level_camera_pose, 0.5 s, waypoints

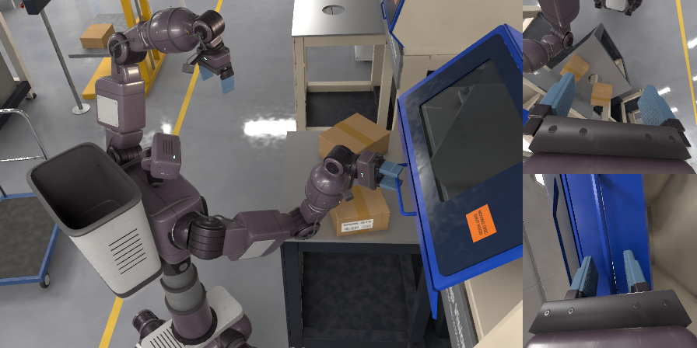R 287 945 963, 82 -8 -57, 9 100 -1, 40. L -192 791 1256, 0 100 0, -64 0 77, 94. Camera 1500, -5 68 73, 100 8 0
R572736491582492443509600499040 L452698564500600500436500577094

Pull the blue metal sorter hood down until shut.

R572736490582492443509600499000
